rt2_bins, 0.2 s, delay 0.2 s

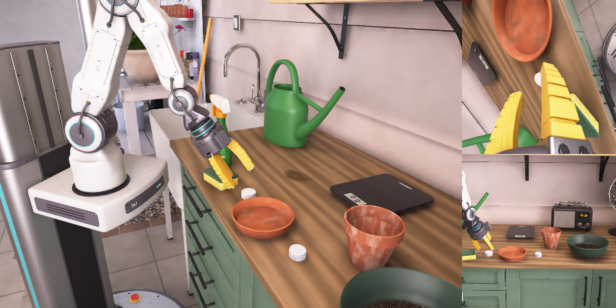R 421 115 67, 52 16 -84, -73 -42 -54, 60. Camera 716 -632 478, -36 85 -40, 92 38 -1

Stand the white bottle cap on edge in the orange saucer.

0 128 128 128 128 129 127 109
